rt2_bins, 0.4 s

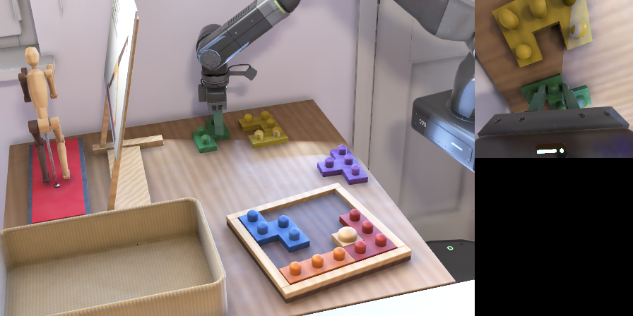R 598 -333 29, 0 0 -100, 37 93 0, 34. Camera 1135 1130 863, -32 -80 -51, -92 39 -5

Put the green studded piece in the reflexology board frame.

0 128 128 127 126 129 128 255
